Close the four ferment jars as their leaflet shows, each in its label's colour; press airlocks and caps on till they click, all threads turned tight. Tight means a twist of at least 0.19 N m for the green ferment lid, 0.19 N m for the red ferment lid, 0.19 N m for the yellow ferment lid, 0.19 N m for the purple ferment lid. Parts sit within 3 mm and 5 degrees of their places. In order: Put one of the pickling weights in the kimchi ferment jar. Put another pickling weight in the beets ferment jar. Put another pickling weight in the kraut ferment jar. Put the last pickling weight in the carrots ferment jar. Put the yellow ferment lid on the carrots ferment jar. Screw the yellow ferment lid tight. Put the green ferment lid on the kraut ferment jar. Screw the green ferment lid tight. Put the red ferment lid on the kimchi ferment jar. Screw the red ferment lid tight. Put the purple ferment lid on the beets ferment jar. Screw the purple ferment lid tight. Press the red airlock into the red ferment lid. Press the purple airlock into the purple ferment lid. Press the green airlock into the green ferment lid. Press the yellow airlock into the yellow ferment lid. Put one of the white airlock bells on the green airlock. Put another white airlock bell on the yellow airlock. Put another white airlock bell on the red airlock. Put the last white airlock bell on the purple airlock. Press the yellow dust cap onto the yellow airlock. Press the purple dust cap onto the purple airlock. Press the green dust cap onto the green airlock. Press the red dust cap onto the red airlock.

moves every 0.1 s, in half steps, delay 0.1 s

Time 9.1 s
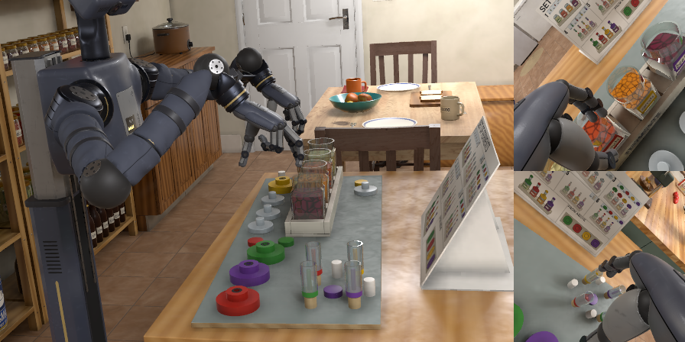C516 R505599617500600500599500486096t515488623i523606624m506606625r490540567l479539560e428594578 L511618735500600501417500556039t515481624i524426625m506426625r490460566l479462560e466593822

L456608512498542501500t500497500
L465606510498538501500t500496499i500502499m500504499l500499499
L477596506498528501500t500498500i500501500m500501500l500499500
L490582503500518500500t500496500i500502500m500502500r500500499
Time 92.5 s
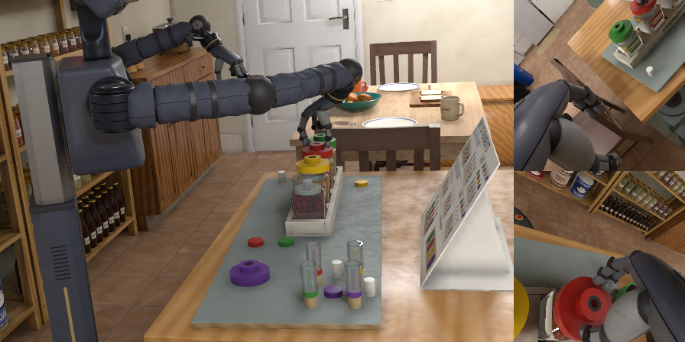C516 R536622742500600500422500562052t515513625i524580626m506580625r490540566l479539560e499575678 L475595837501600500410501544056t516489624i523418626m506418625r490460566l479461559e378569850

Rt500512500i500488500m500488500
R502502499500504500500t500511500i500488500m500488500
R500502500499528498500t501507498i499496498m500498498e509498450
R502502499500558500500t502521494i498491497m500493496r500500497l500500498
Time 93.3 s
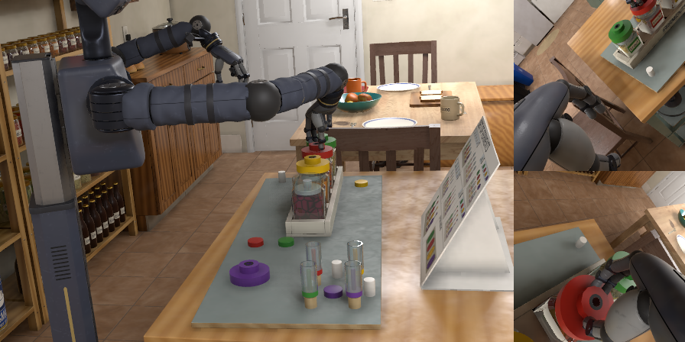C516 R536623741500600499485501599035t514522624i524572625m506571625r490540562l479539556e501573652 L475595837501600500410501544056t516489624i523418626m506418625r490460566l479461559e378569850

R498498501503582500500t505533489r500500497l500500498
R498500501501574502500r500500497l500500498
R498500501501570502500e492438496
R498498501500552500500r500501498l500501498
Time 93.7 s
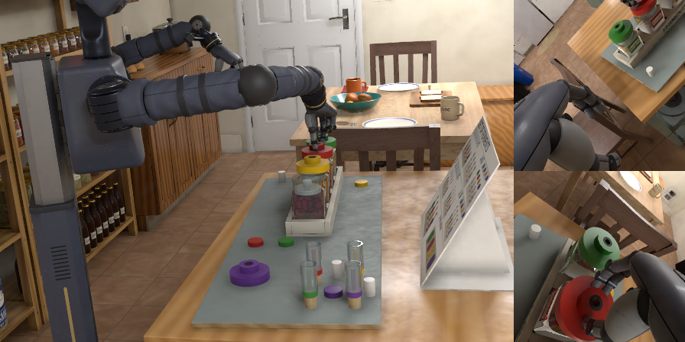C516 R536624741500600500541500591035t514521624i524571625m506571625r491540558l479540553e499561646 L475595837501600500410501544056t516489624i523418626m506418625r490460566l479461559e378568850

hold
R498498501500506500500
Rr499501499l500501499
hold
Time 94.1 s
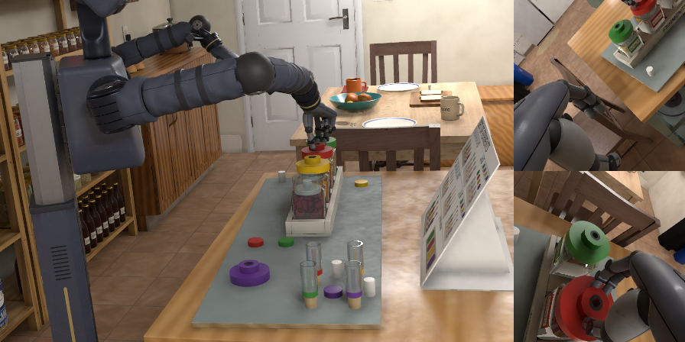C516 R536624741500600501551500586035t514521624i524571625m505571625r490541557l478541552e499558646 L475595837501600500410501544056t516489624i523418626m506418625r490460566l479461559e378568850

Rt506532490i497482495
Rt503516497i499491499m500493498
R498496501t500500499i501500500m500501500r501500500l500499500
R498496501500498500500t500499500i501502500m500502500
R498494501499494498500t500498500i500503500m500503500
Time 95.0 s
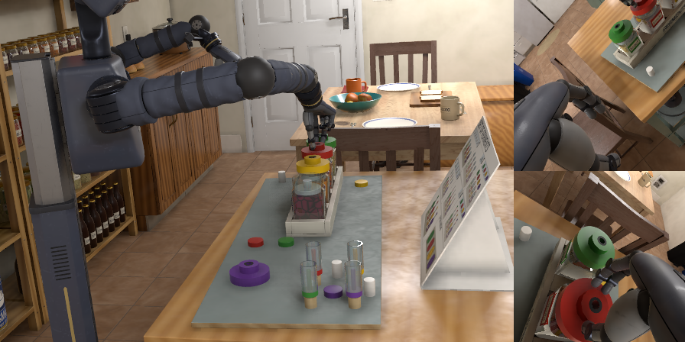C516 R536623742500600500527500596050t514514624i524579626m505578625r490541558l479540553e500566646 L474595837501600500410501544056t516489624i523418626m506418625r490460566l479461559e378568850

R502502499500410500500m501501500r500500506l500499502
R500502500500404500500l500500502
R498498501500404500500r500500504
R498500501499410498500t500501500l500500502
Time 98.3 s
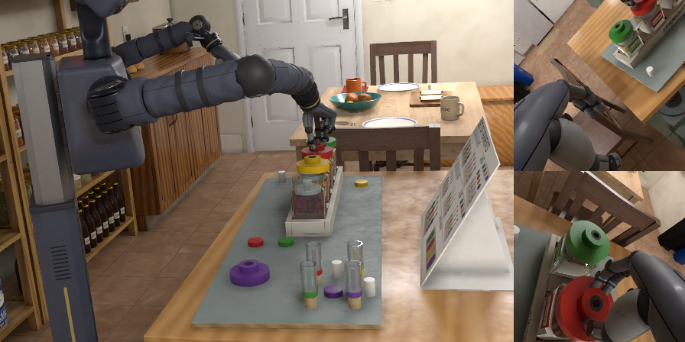C516 R536624742500600500550500587038t512519624i525572626m506573625r490542557l478542551e499559646 L475595837501600500410501544056t516489624i523418626m506418625r490460566l479461559e378568850

R500496500500466500500t501497500i500503500m500503500
R502498499500442500500t501493500i500508500m500508500r500500502l500499502
R503500500500426500500t502493500m500506500r500500504l500499503e510576515
R503502500500418500500t502497500r500499503l501497504e509584534 Le498500501
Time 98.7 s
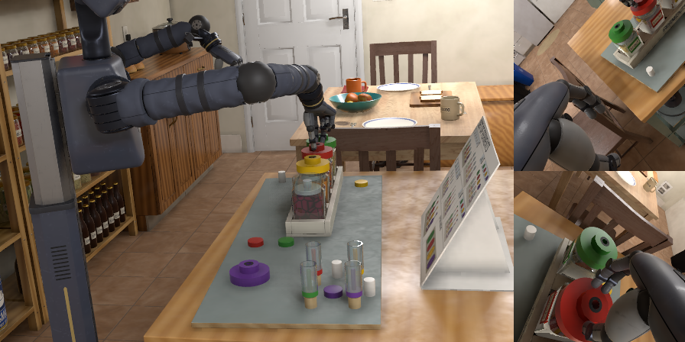C516 R536623742500600500522500598050t513513624i524578626m506579626r490541558l478541552e500569647 L474595837501600500410501544056t516489624i523418626m506418625r490460566l479461559e378568850

R500504497500412500500i499501500r500500502l501499505
R499502498500404500500r500500502
R498500501500404500500r500500502l500500503
R500500503499412498500t500501500r500500502
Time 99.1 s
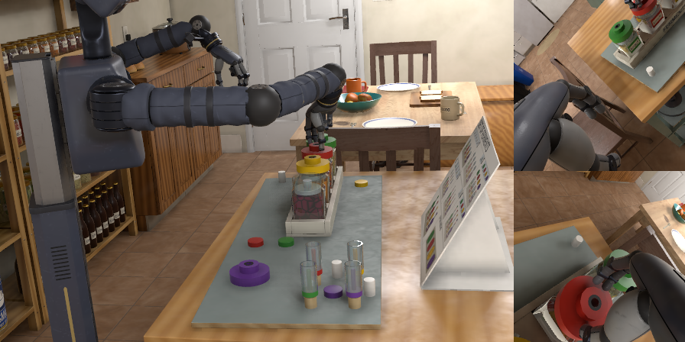C516 R536623741500600500456500590054t515512624i524581625m506581625r490541562l479540557e501578663 L475595837501600500410501544056t516489624i523418626m506418625r490460566l479461559e378568850

R500500503499424498500r500500502l500500502e486480618
R500498500499456498500r500500502
R500496497499486498500r500500502
hold
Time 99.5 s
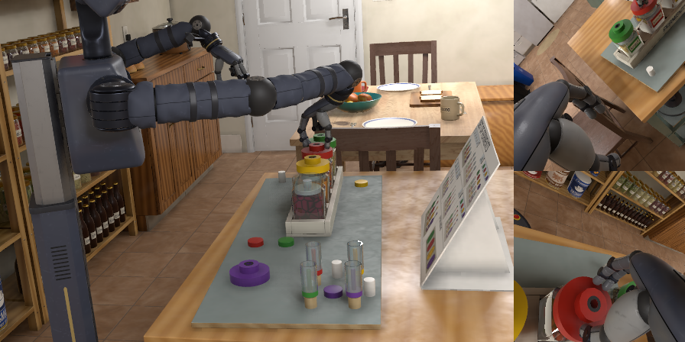C516 R536623742500600501422499562053t515513624i523581626m506581625r490541565l479539560e499576678 L475595838501600500410501544056t516489624i523418626m506418625r490460566l479461559e378568850

hold
hold
R500500503t500501500i500499500m500499500
R500502503t500509500i500491500m500491500
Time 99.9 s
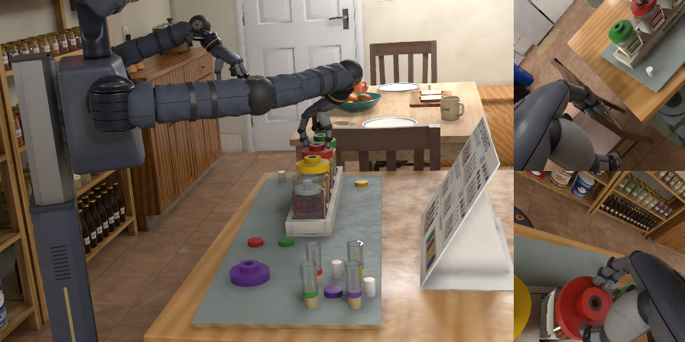C516 R536623742500600500422500562053t515513624i523580626m506581625r490541565l479539560e499576679 L475595837501600500410501544056t516489624i523418626m506418625r490460566l479461559e378568850

R500506500t500512500i500488500m500488500
Rt500512500i500488500m500488500
R500502500500504500500t501500500i500498500m500498500
R502502499499530498500t502512497i499494498m500496497r500500499l500500499
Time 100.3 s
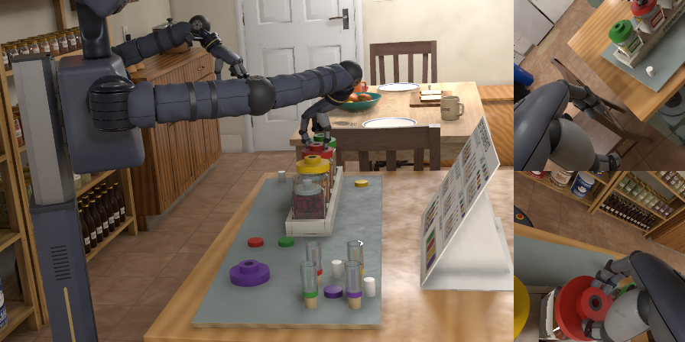C516 R536623742500600500422500563037t514519625i524572626m506571626r490541565l479539560e499576678 L474595837501600500410501544056t516489624i523418626m506418625r490460566l479461559e378568850

R502502499500558500500t503526493i498488497m500491496r500500497l500500497e513502403
R500502497501582502500t504534489i498484496m500487495l501500497
R498500497501596502500i498484495r500500497
R497500500502596499500t505534489i498480495m500484495r500500497l501501498
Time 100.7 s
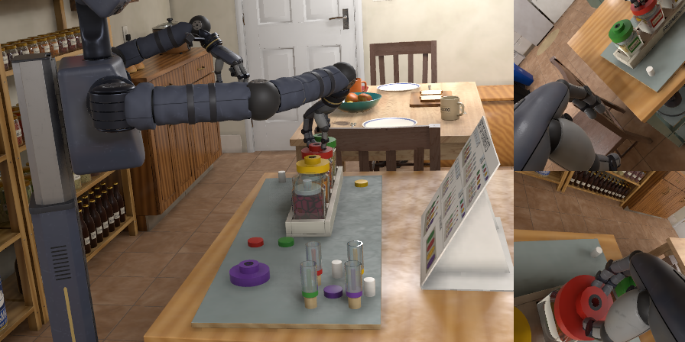C516 R536624742500600499459501591035t514522624i524572626m506571625r490541563l479539557e501576657 L475595837501600500410501544056t516489624i523418626m506418625r490460566l479461559e378569850

R497500500502590499500t505533489l501500498e493456427 Le500498500
R497500500503582500500i498481495r500500497l500500498
R497500500501576502500t507534489l500500498
R497500502500572500500r500501497l500500498
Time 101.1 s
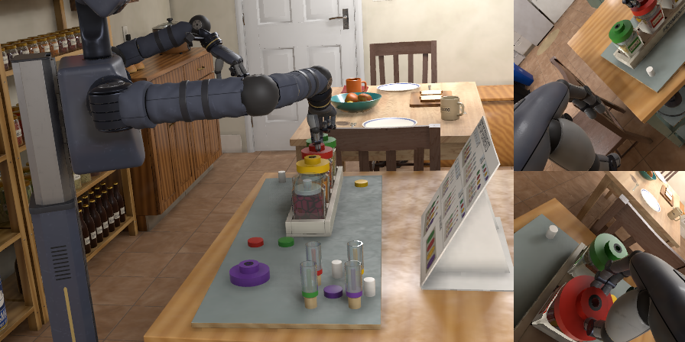C516 R536624741500600500523500597034t512521624i525571626m507570625r490540560l479540555e500566645 L475595837501600500410501544056t516489624i523418626m506418625r490460566l479461559e378568850

R497500502502550499500e495454504
R497500502502522499500t508534488l500501498
Rr499501499
hold
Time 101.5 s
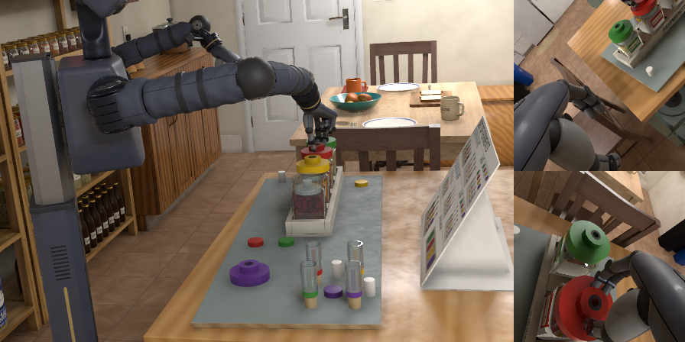C516 R536624741500600500551499586034t513521624i525571626m507570625r491541557l479540552e499560645 L475595837501600500410501544056t516489624i523418626m506418625r490460566l479461559e378569850

Rt507531491i497483495m499486495
R498498504t503514497i499492498m499494498
Rt499500500i501500500m500501500r501500500
R497496502500498500500t500498500i500502500m501502500
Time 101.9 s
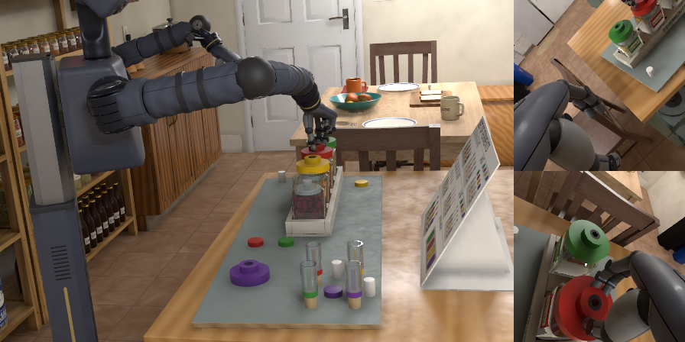C516 R536624741500600500551500586036t513520624i524571626m506570625r490542557l478541552e499560646 L475595837501600500410501544056t516489624i523418626m506418625r490460566l479461559e378569850

R497494502500492500500t500498500i500503500m501503500
R498496501499472498500t501497500i500504500m500503500
R500498500499448498500t501492500i500508500m500509500r500498502l500499502
R503500500500430500500t502494500m500508500r499499504l500498505e507568509
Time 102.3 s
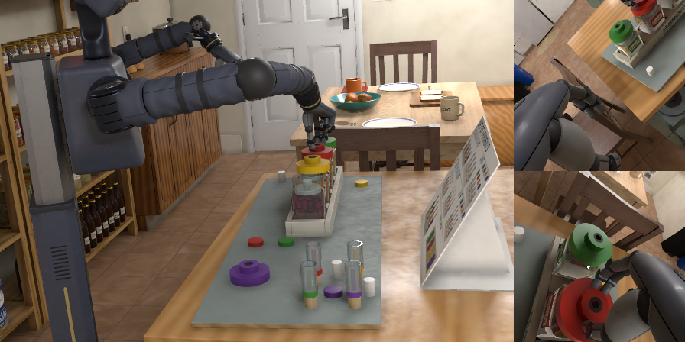C516 R536623742501600500537500593043t513516624i525576626m507574625r491542557l479541552e499564645 L474595837501600500410501544056t516489624i523418626m506418625r490460566l479461559e378569850

R503500500500420500500t501497500i499504500m500505500l500499505e508586529 Le499498498
R502502499498414501500r499500506l500500503
R500502497498406501500l500500502
R498500501500404500500t501501500r500500504
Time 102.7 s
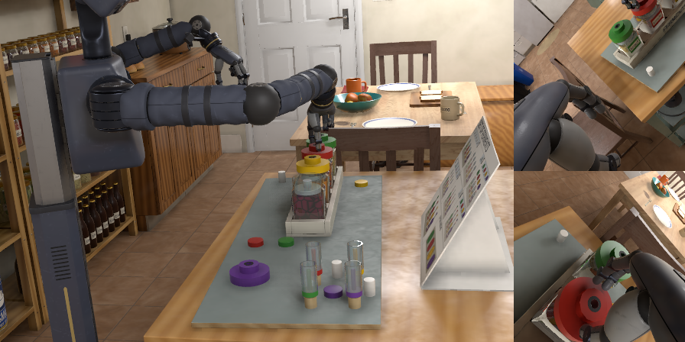C516 R536623742500600499478500598054t514512624i524581626m507581625r490540563l478539557e501578656 L475595837501600500410501544056t516489624i523418626m506418625r490460566l479461559e378568850

R498500501502410499500l501500502
R500500500500418497500e489482618
R500500500499446498500 Le500500500
R500500500497478500500l500500501e490486542
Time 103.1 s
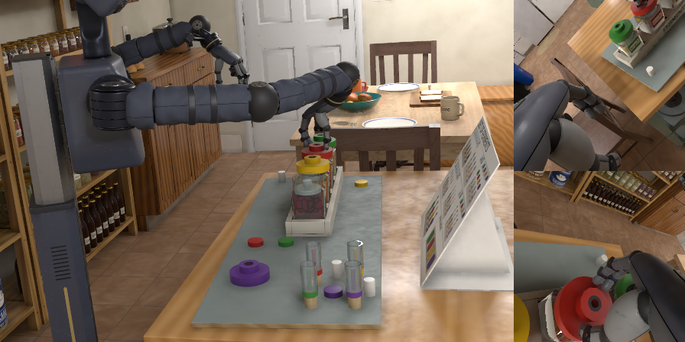C516 R536623742499600501424499566053t515512624i524581626m507581625r490541566l479539559e499577678 L475595837501600500410501544056t516489624i523418626m506418625r490460566l479461559e378567850

hold
R503494498
R499500498499500498500t500503500i500497500m500497500
R500502500t500511500i500489500m500489500
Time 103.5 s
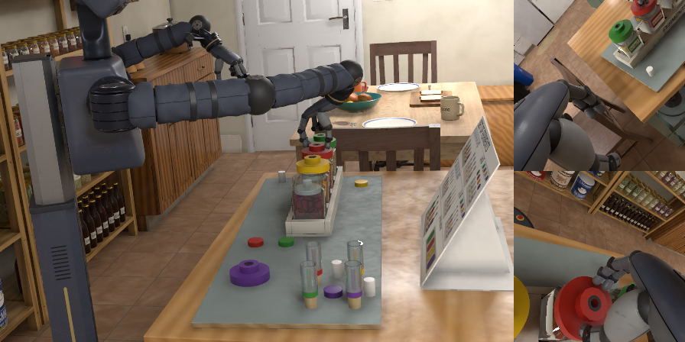C516 R536623742500600500422500562053t515513624i524581626m507581625r490541566l478539560e499575679 L475595837501600500410501544056t516489624i523418626m506418625r490460566l479461559e378569850

R500504500t500512500i500488500m500488500
R500504500t500511500i500487500m500487500
R500504500500502500500t500505499i499498499m500499499
R502504499500524500500t501519495i499493497m499494496r500500498l501500498
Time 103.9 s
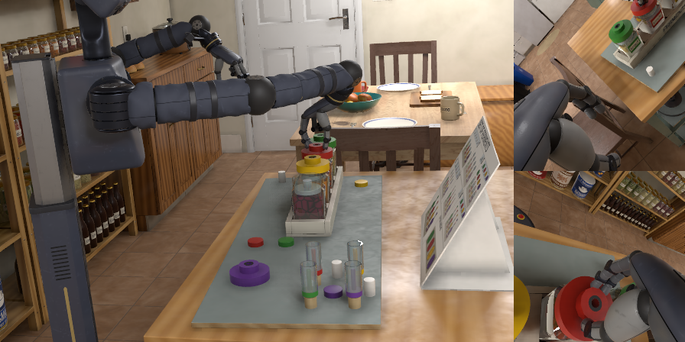C516 R536623742500600500422500562038t515518625i524571626m507571627r490541566l478539560e499576679 L474595837501600500410501544056t516489624i523418626m506418625r490460566l479461559e378569850

R503504498500554500500t503532490i498487495m499489494r500500497
R502502499500580500500t503534489i498485496m499486495l501500497
R500502500502594499500t503533489i498482496m500484495r500500497
R500502500502596499500r500500497l501500498e496480396
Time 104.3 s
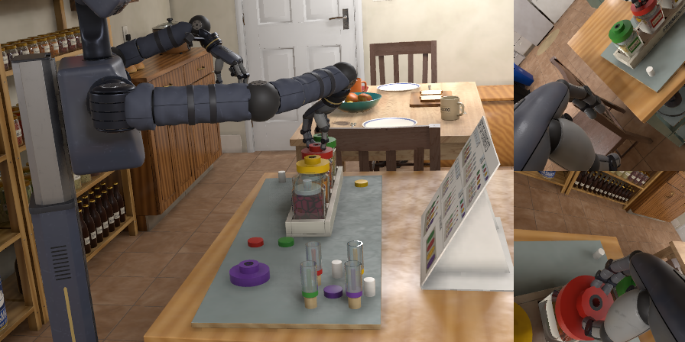C516 R536624741501600499456501590036t515521624i524572625m506572625r490540563l479539557e501577658 L475595837501600500410501544056t516489624i523418626m506418625r490460566l479461559e378569850

R500500500503592500500l500500498e495460423
R501502502503584500500m499483494r500500497l500500498
R501502502503578500500e494446474
R500502500501574502500t505534489r500501497l500501498
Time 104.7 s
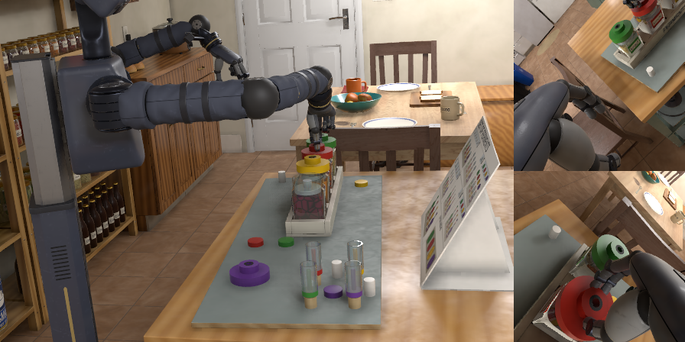C516 R536624742501600500520500598035t514521624i525570625m507572625r490540560l479539554e500567645 L474595837501600500410501544056t516489624i523418626m506418625r490460566l479461559e378568850

R501500502501556502500
hold
R500500503500508500500r500501498l500501498
R501500502500502500500
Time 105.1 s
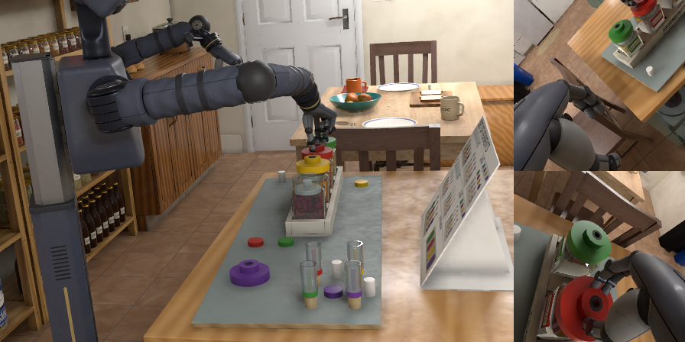C516 R536624741500600500550500587035t514521624i525570625m507572625r490541558l478540553e499562645 L474595837501600500410501544056t516489624i523418626m506418625r490460566l479461559e378568850

hold
Rt503518496i498491498m499492498
R500498500t499500500i500499500m500499500r500500501l500499501
R500498500500498500500t500499500i500502500m500501500
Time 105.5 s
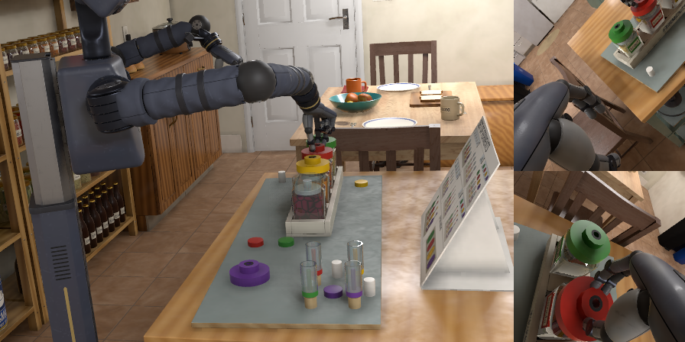C516 R536624742500600500550500586037t514519624i525571626m506572625r490542556l478541551e499562645 L474595837501600500410501544056t516489624i523418626m506418625r490460566l479461559e378568850

R500496500500496500500t500498500i500503500m500503500l500500501
R500496500500480500500t500497500i500504500m500504500
R500498500500454500500t501494500i500508500m500508500r500499502l501500502
R500500500500432500500t501493500m500506500l500500503
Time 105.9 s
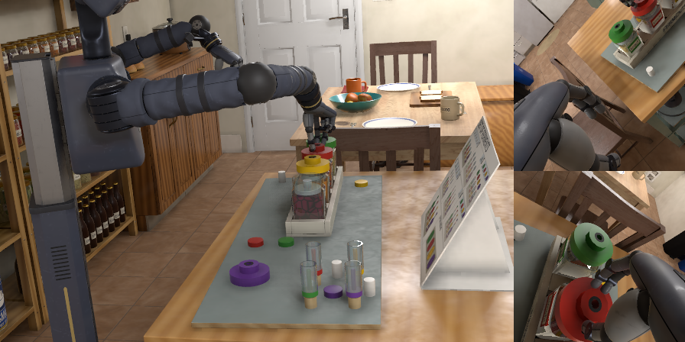C516 R536623742500600500535500594047t514515624i525576626m507577625r490541558l478541552e500565645 L474595837501600500410501544056t516489624i523418626m506418625r490460566l479461559e378568850

R500500500500420500500t501497500i499505500r500499506l500499503e507578525 Le501500502
R502500499500414500500
R502504499500408500500r500499503l500500502
R498500501500404500500t500501500r500500502l501500502
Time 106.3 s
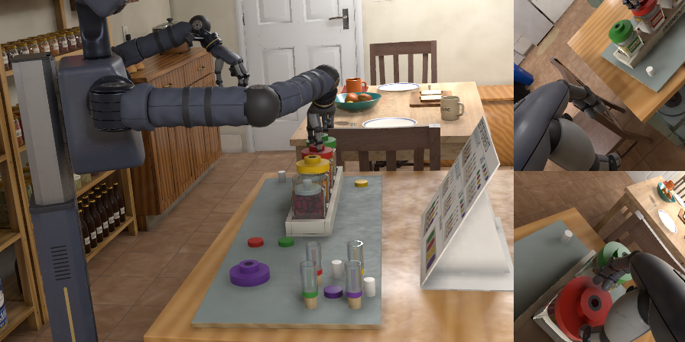C516 R536624741500600500473500596054t515512624i524581626m506581625r490540563l478540556e501578655 L475595837501600500410501544056t516489624i523418626m506418625r490460566l479461559e378568850

R498500501500408500500r500500502
R501500502499414498500l500500502e488482620
R500500500499440498500r500500502l500500502 Le500500500
R500496500499472498500
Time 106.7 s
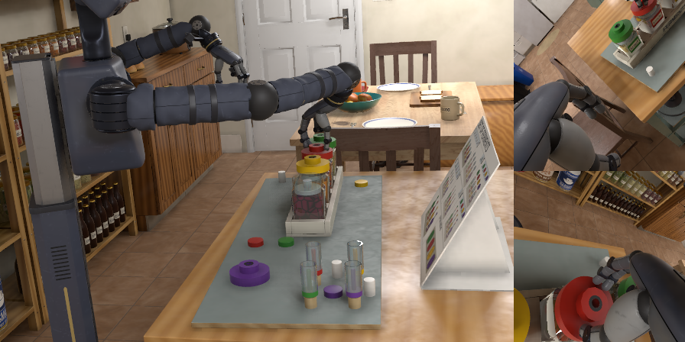C516 R536624742499600500423499564053t515512624i524581626m506581625r490540565l478540558e499576677 L475595837501600500410501544056t516489624i523418626m506418625r490460566l479461559e378569850

Rl501499501
hold
hold
hold
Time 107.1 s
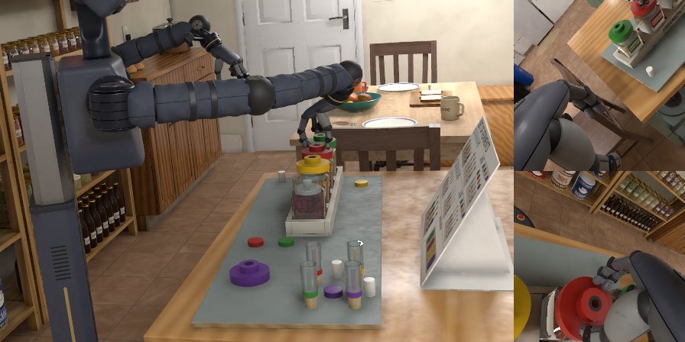C516 R536624741500600500421500562053t515513624i524581626m506581625r490540566l479539559e499576679 L475595837501600500410501544056t516489624i523418626m506418625r490460566l479461559e378568850

R500502500t500505500i500495500m500495500
R500504500t500512500i500488500m500488500
Rt500512500i500488500m500488500
R500502500500504500500t500511500i500487500m500488500
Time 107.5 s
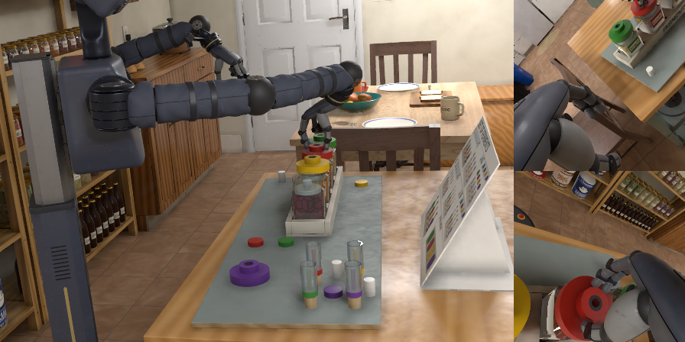C516 R536624742500600500421500562038t515519625i524573626m507572626r490540566l479539559e498576679 L474595837501600500410501544056t516489624i523418626m506418625r490460566l479461559e378568850

R502502499500524500500t501506499i499496499m500498499r500500499
R502502499500546500500t502519495i498491497m499493496r500500497l500500498
R502502496500562500500t504533489i497486495m499488494
R500502497502572499500t504534488i498484495m499486494r500500497l501500497
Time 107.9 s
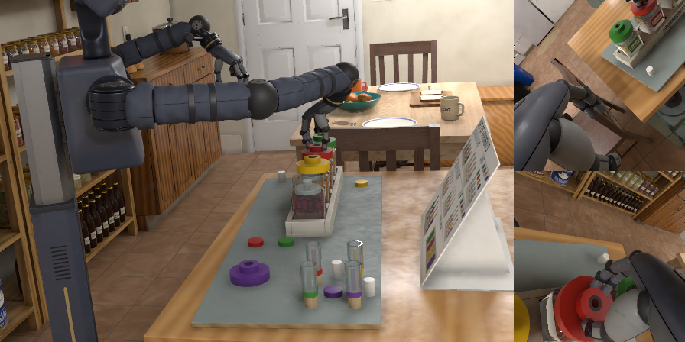C516 R536624742500600499443501582036t514521624i524572626m506571625r491540564l479539558e501577666 L475595837501600500410501544056t516489624i523418626m506418625r490460566l479461559e378568850

R500500500502578499500t504534488i498480494m500483494r500500497
R500500500503578500500t504533489l501501498e497486423
R500500500501580502500i497480495r500500497l500500498
R498500501501580502500t504534488i496481495l500500498
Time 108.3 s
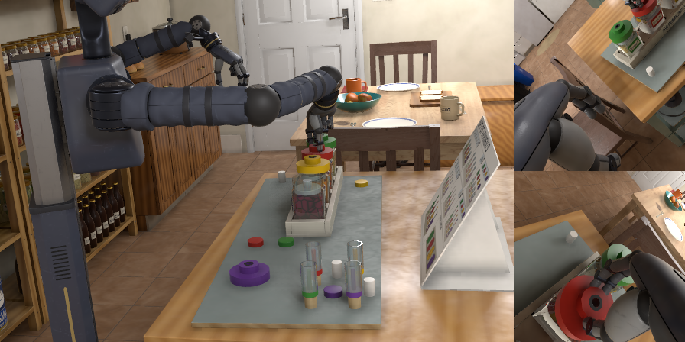C516 R536625742500600499498501600035t514521624i525571625m506571625r491540561l479540555e500575649 L475595837501600500410501544056t516489624i523418626m506418625r490460566l479461559e378568850

R498498501503572500500r499500497l500500498
R500498500502562499500e495458481
R501498502500548500500t510534489r500501498l500501498
R503498500500536500500
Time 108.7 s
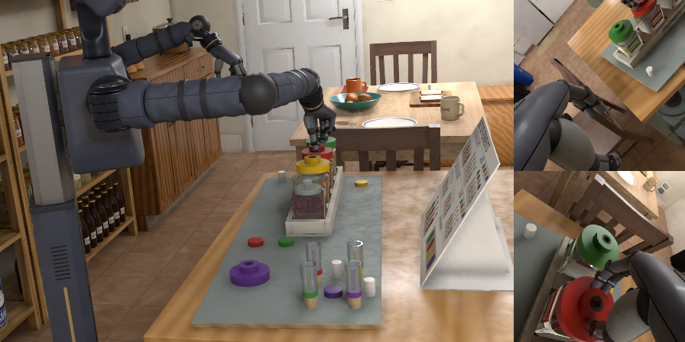C516 R536625742501600500542500591034t508521624i525570625m507571625r490540558l479540553e500567645 L474595837501600500410501544056t516489624i523418626m506418625r490460566l479461559e378569850

R502498499501522502500t513535488
Rt514535488r499501499l500501499
hold
hold
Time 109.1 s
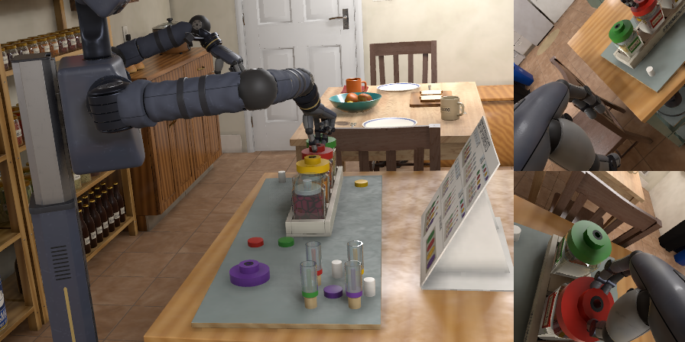C516 R536625742500600500550500587034t509521624i525570625m507571625r490541557l478541551e499566645 L475595837501600500410501544056t516489624i523418626m506418625r490460566l479461559e378568850

Rt515535488r500502499
hold
hold
R500498497t516535488
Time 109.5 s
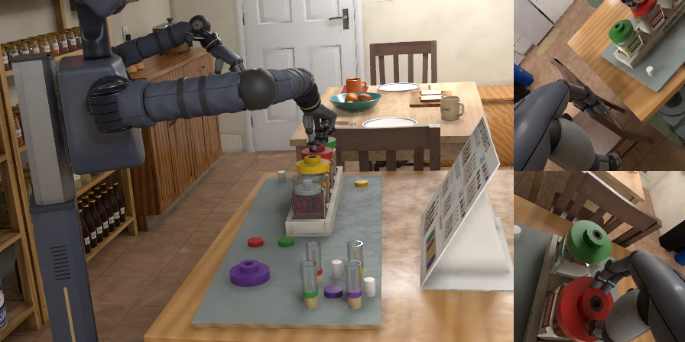C516 R536625742500600500549500587035t510521624i525570625m507571625r490543556l478541551e499566645 L475595837501600500410501544056t516489624i523418626m506418625r490460566l479461559e378568850

hold
hold
hold
R499498498500516500500
